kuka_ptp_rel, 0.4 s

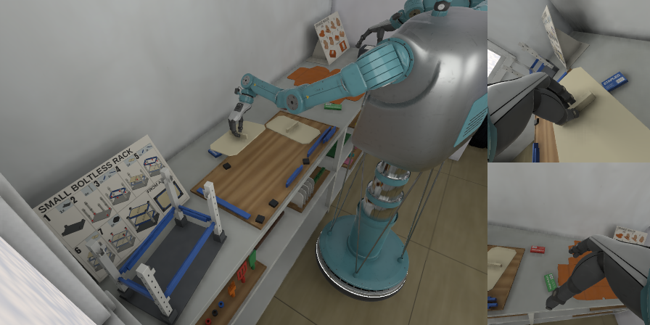R joints 57 91 -54 133 69 -50 67, 412 -301 354, 8 39 -92, 99 -15 2, 96, tips 15 -12 123, 21 106 124, 4 106 125. L joints 52 5 -2 42 -34 -102 99, 532 385 127, -8 3 -100, 29 -96 -5, 5, tips 15 -35 125, 22 -55 126, 4 -55 126. Torso joints 406. Base. Camera -335 937 835, 63 -42 -65, -59 -80 -6

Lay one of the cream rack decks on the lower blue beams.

L: PTP_REL {A1 6.28, A2 6.49, A3 0.09, A4 0.91, A5 0.88, A6 -1.41, A7 -12.06}
L: GRIP(0.0)
